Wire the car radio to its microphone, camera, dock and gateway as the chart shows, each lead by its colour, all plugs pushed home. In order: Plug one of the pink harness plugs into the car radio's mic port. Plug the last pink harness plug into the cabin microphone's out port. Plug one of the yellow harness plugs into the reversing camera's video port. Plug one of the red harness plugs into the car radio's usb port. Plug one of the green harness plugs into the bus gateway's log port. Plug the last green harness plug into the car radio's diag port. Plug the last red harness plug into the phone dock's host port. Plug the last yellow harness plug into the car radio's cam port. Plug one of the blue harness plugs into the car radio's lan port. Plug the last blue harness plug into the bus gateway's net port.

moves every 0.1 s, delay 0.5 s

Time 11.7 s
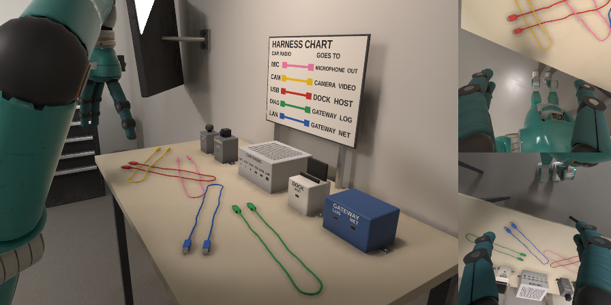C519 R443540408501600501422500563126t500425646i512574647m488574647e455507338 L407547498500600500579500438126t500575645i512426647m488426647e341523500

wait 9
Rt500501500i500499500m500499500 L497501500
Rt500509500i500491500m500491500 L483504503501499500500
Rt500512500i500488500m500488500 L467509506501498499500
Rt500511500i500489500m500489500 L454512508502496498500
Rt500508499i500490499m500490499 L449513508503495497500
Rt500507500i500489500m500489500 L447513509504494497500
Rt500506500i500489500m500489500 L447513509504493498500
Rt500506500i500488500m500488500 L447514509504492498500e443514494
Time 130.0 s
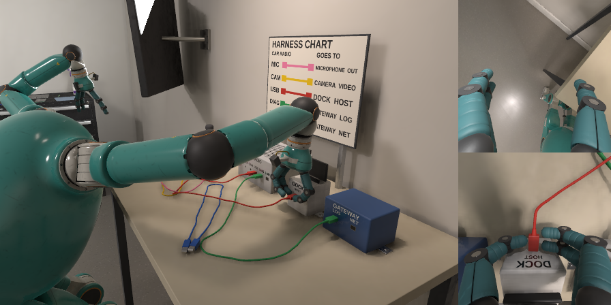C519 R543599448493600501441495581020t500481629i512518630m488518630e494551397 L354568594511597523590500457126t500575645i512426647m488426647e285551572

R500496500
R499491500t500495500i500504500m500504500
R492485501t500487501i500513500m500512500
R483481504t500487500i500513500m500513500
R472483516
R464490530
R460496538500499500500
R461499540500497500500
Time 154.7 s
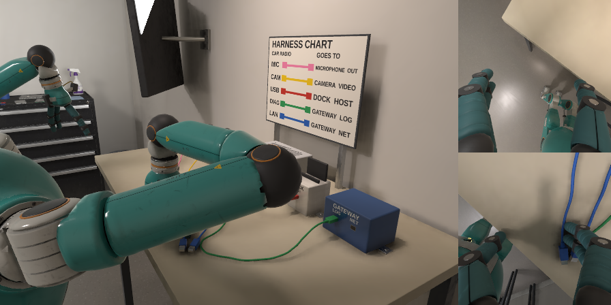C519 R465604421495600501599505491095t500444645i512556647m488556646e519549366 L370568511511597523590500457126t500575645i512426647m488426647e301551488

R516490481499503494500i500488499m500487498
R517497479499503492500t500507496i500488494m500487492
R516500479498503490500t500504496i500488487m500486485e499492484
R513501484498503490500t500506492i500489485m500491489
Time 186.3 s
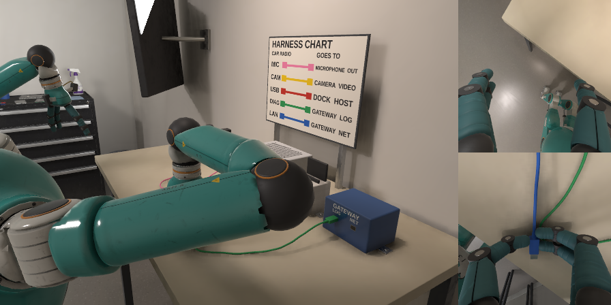C519 R480602413500600500599500488009t500485629i512509630m488512631e520548350 L370568511511597523590500457126t500575645i512426647m488426647e301551488

hold
hold
R504497499t500508496i500494497m500492496
R508492498500501500500t500512493i500491495m500489494
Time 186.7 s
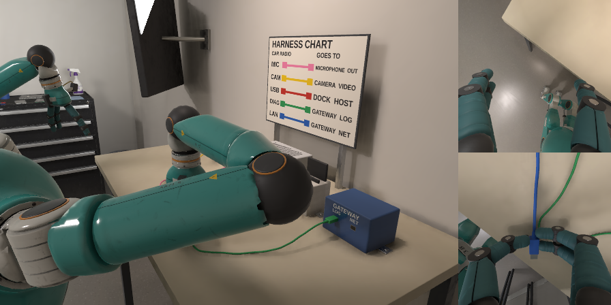C519 R481598413500600500599500488009t500485629i512509630m488512631e519547350 L370568511511597523590500457126t500575645i512426647m488426647e301551488

R512488498500504500500i500490495
R515487497500508500500t500513493m500489494
R519486496500515499500
R522486495500523499500
R525488495500532499500m500488494
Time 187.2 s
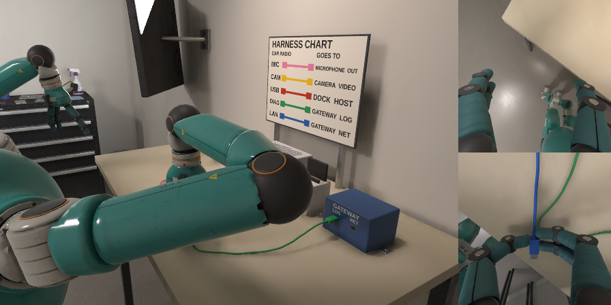C519 R481597413500600500599500488008t500485629i512509630m488512631e519547349 L370568511511597523590500457126t500575645i512426647m488426647e301551488

R527491495500539499500e497497485
R528494494500544499500e496496486
R528496494500546499500e497498488
R528498494500547498500e498500491
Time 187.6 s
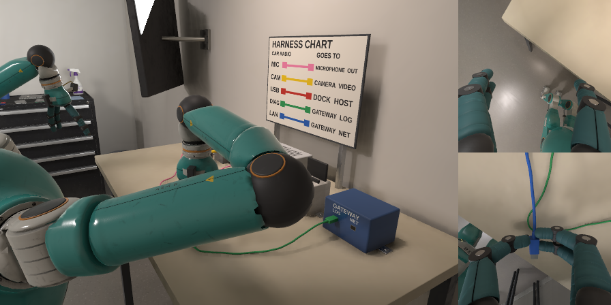C519 R488592411500600500597500475007t500486629i512508630m488512631e518545345 L370568511511597523590500457126t500575645i512426647m488426647e301551488

R529500494499548498500e498499492
R529500495499548499500
R529499495500548499500
R529500494499547499500
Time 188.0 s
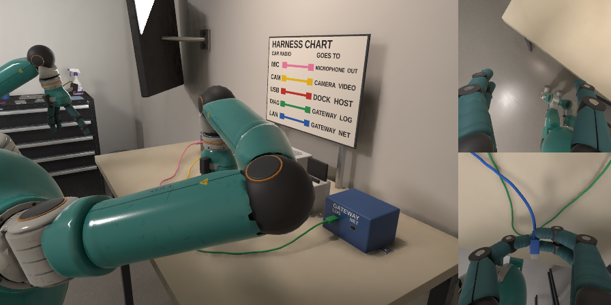C519 R499588409501600500569499428007t500486629i512508630m488512631e517544339 L370568511511597523590500457126t500575645i512426647m488426647e301551488

R528501494499547499500
R528501495499547499500
R529501494499547499500
R528502494499547499500e499498499
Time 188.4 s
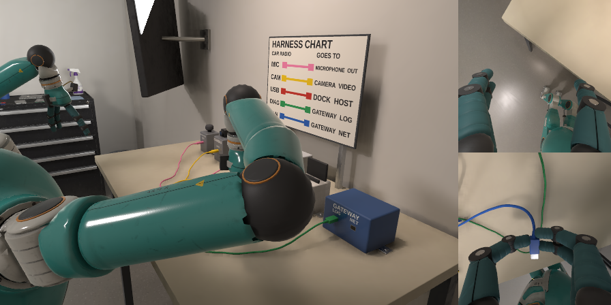C519 R512587407501600498505498400007t500486629i512508630m488512631e516544335 L370568511511597523590500457126t500575645i512426647m488426647e301551488

R528503494499547499500
R528503495499547499500
R529505494499548500500
R529506495499548500500
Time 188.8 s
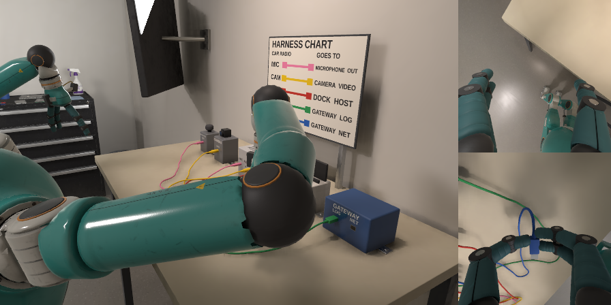C519 R526587404499600497432497427007t500486629i512508630m488512631e517545334 L370568511511597523590500457126t500575645i512426647m488426647e301551488

R528507496500547500500
R525508497500545500500
R523509499500542500500e501500505
R520510501499535500500
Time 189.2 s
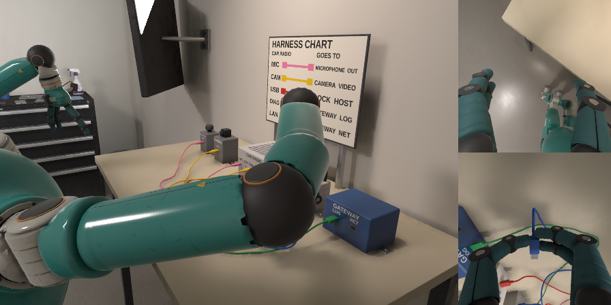C519 R538589402497600497401497489007t500486629i512508630m488512631e517545335 L370568511511597523590500457126t500575645i512426647m488426647e301551488

R517509503500528500500
R514510504500519499500
R512509504500511499500
R509508505
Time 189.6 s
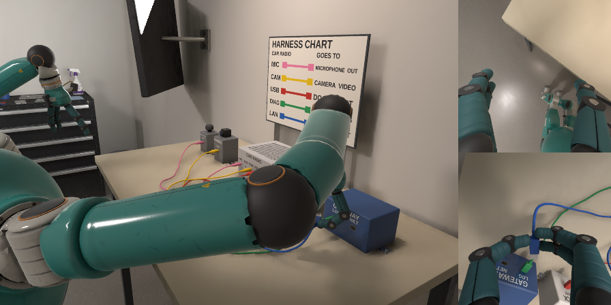C519 R549591400494600499413495549007t500486629i512508630m488512631e518547337 L370568511511597523590500457126t500575645i512426647m488426647e301551488

R507507504500501500500
R505505503
R503503502
hold
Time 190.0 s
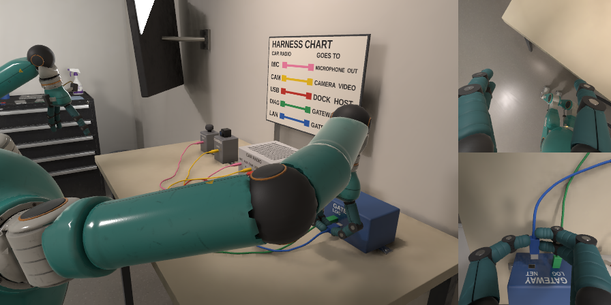C519 R556595401494600501441495581007t500486629i512508630m488512631e518547340 L370568511511597523590500457126t500575645i512426647m488426647e301551488

R501501500
hold
R500500500
hold
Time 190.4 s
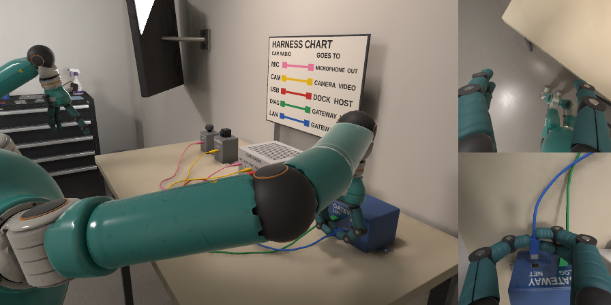C519 R560598403494600502445495583007t500486629i512508630m488512631e519549343 L370568511511597523590500457126t500575645i512426647m488426647e301551488

hold
R505497504500501500500
R509496508500502500500
R508499507
R506503504
R504504502
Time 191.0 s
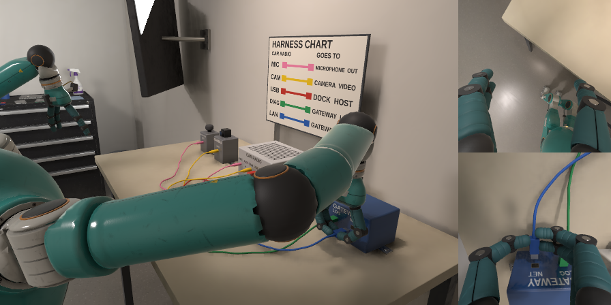C519 R560599404494600502444496583007t500486629i512508630m488512631e519549343 L370568511511597523590500457126t500575645i512426647m488426647e301551488

R503504502
R503502501
R503501502
R504500503
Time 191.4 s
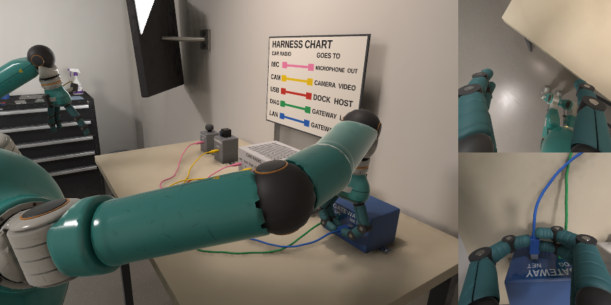C519 R563598406494600502446495584007t500486629i512508630m488512631e520549347 L370568511511597523590500457126t500575645i512426647m488426647e301551488

R505500503
hold
hold
hold
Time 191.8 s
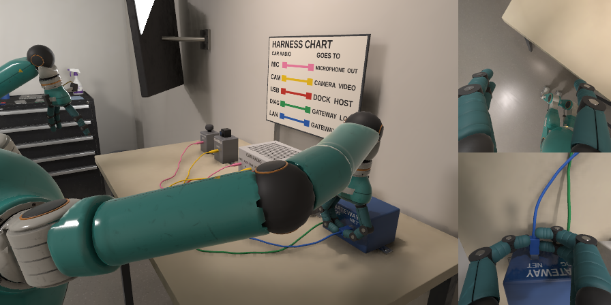C519 R564599407494600502446495584007t500486629i512508630m488512631e520550349 L370568511511597523590500457126t500575645i512426647m488426647e301551488

R504499502t500516490i500488493m500486492
R505499503m500485492
R506499504i500487493
R507499505t500517489
R508500506
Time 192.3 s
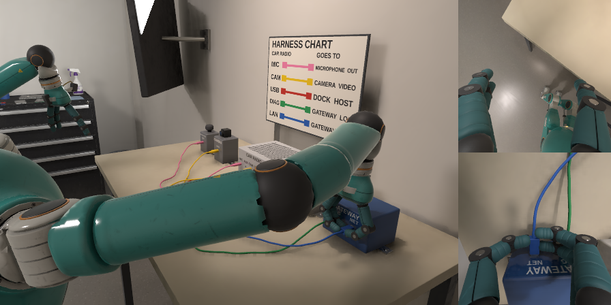C519 R565599407494600502446496584007t500486629i512508630m488512631e520550351 L370568511511597523590500457126t500575645i512426647m488426647e301551488

R507500505
R507499505
hold
hold
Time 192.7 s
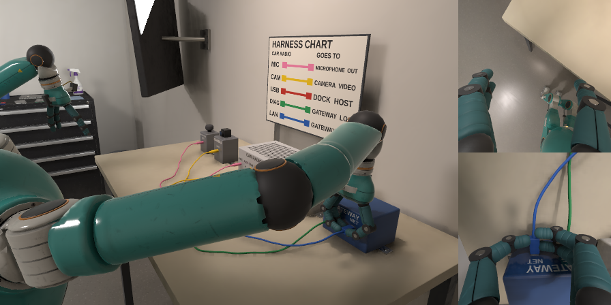C519 R566599407494600501446496584007t500486630i512508630m488512631e520550352 L370568511511597523590500457126t500575645i512426647m488426647e301551488

R504499503
R502500502m500484491
R501500502t500512492i500492495m500489494
Rt500503497i500502498m500498497
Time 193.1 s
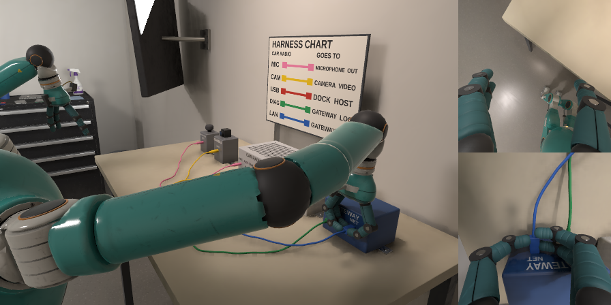C519 R567599408494600501446496584007t500486630i512508630m488512631e520550354 L370568511511597523590500457126t500575645i512426647m488426647e301551488

Rt500496499i500509500m500505499
Rt500495499i500510500m500506499
Rt500495500i500510501m500506499
Ri500505501m500505500
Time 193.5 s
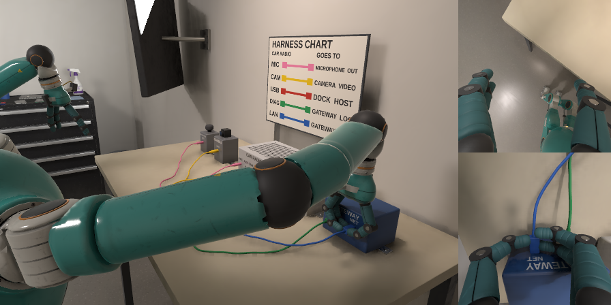C519 R567599408494600501446496584007t500486630i512508630m488512631e520550353 L370568511511597523590500457126t500575645i512426647m488426647e301551488

Rt500499500i500501500m500505501
R500500500t500501500i500499500
Rm500503502
hold
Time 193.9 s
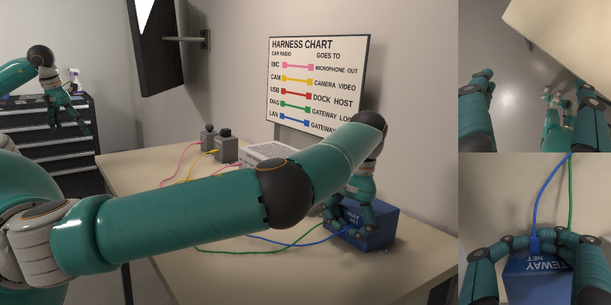C519 R567599408494600502446496584014t500483629i512514630m488514630e520550353 L370568511511597523590500457126t500575645i512426647m488426647e301551488

Rm500500501
hold
R500499500
R497489500m500499500
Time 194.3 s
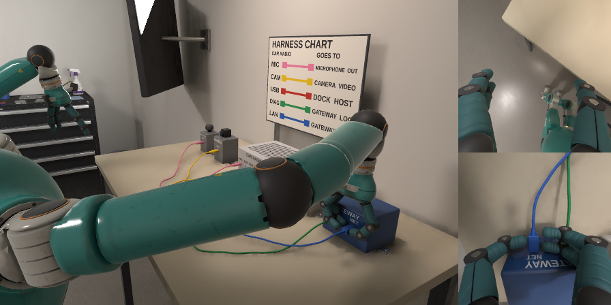C519 R567599408494600502446495584020t500482629i512518630m488520631e520550353 L370568511511597523590500457126t500575645i512426647m488426647e301551488

R493477500m500498500
R481470506
R469470513t500495500i500505500m500503499
R461477520500501499500t500487501i500513500m500512499e495485495
R457485523500501498500t500483506i500521510m500521509
R455489525501501497500t500480514i500524516m500525516
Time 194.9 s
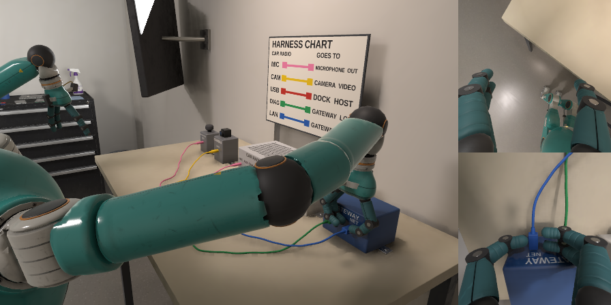C519 R566594408494600502446495584020t500482629i512518630m488519631e520548353 L370568511511597523590500457126t500575645i512426647m488426647e301551488

R455490526501501497500t500475514i500525514m500526514
R457491529501500497500t500471510i500527507m500527507
R459493532501500496500t500469504i500528502m500527502
R461496536502501496500t500480501i500517501m500517501
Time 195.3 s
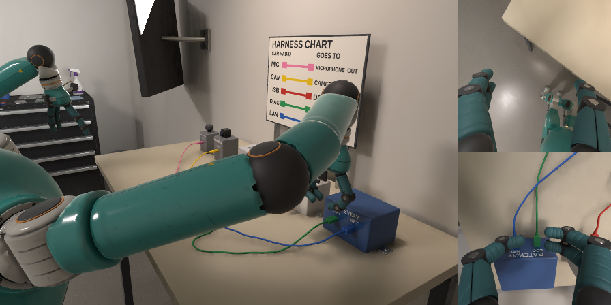C519 R550584416496600502446496584040t500471631i512528633m488528632e518542351 L370568511511597523590500457126t500575645i512426647m488426647e301551488

R464498539502501497500t500488500i500511500m500510500
R467499540501501497500t500495500i500504500m500504500e493491533
R470500539501501496500t500497500e491491534
R474500534502501496500e491493530
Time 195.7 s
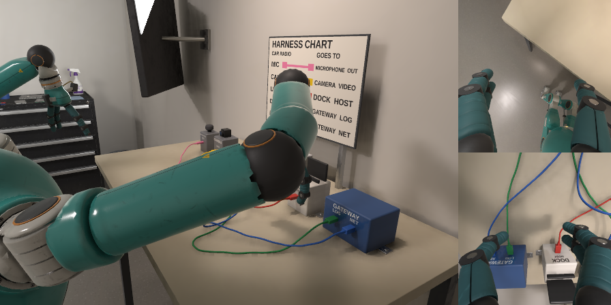C519 R531580428502600504447498585107t500438646i512562647m488562647e517539355 L370568511511597523590500457126t500575645i512426647m488426647e301551488

R478500528502500497500
R483500522501500498500
R487500517501500498500
R493500509
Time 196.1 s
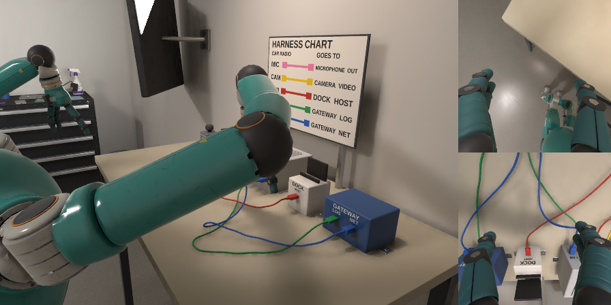C519 R517579443507600505448499586126t500425646i512573647m488573647e515537365 L370568511511597523590500457126t500575645i512426647m488426647e301551488

hold
hold
hold
hold
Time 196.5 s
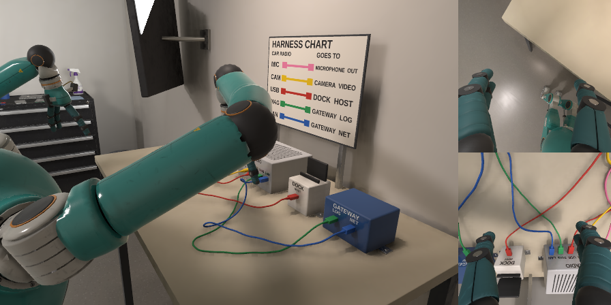C519 R509580454512599507449500586126t500425646i512574647m488574647e511535377 L370568511511597523590500457126t500575645i512426647m488426647e301551488

hold
hold
hold
hold
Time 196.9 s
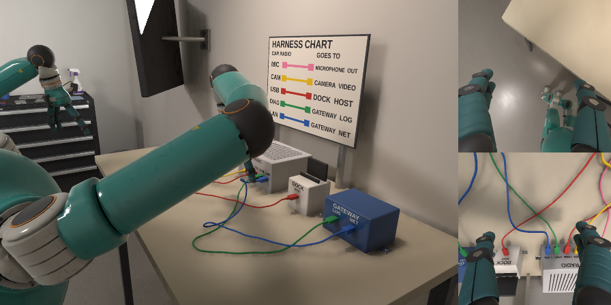C519 R507580456512599507449500586126t500425646i512574647m488574647e510534379 L370568511511597523590500457126t500575645i512426647m488426647e301551488

hold
hold
hold
hold
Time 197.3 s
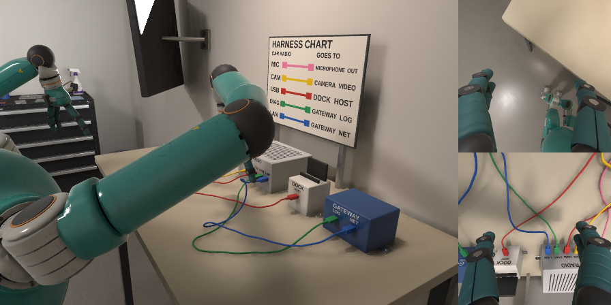C519 R507580456512599507449500586126t500425646i512574647m488574647e510534379 L370568511511597523590500457126t500575645i512426647m488426647e301551488

hold
hold
hold
hold
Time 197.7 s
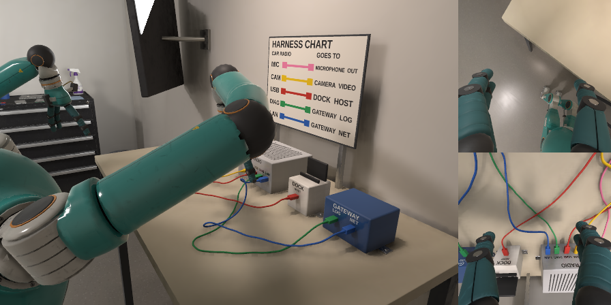C519 R507580456512599507449500586126t500425646i512574647m488574647e510534379 L370568511511597523590500457126t500575645i512426647m488426647e301551488

done
